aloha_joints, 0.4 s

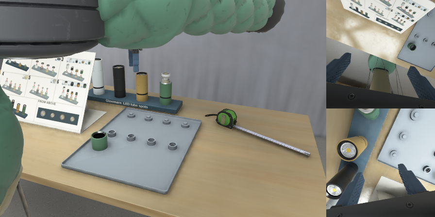R joints 84 33 -91 89 84 -85 118, 866 -118 201, 1 0 -100, -89 -46 -1, 67. L joints 108 51 -88 122 -73 97 -107, 617 175 482, 0 0 -100, 0 -100 0, 110. Torso joints 814. Camera -150 -400 511, 89 14 -43, 16 -99 1
[1.879, 0.882, -1.544, 2.137, -1.270, 1.685, -1.865, 1.00, 1.461, 0.582, -1.588, 1.548, 1.464, -1.481, 2.064, 0.60, 0.814]

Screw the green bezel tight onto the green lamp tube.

[1.878, 0.881, -1.545, 2.135, -1.271, 1.685, -1.867, 1.00, 1.427, 0.663, -1.633, 1.830, 1.414, -1.446, 1.631, 0.60, 0.814]
